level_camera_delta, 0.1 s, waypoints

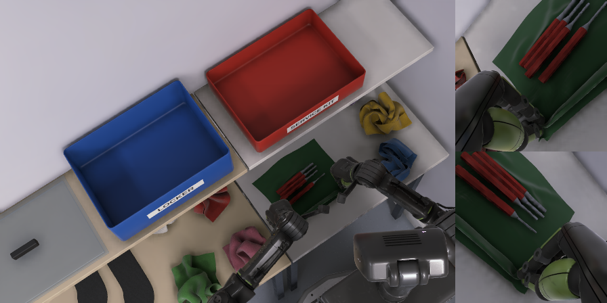R 175 1908 639, 12 99 -12, -67 17 72, 0, tips 13 44 124, 22 46 124, 4 51 126, -13 47 122, -28 50 109. L -2 1907 524, 6 99 -16, 40 -17 -90, 0, tips 14 -40 125, 23 -49 125, 4 -47 125, -12 -47 121, -28 -49 109. Base. Camera 1932, -9 92 37, 100 10 0

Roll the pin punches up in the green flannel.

R500499501501500501525t502480501i499524501m500515500r500520500l500522501 L500499501501500500525t501516500i499480500m499482500r498476501l499480501 B500500500
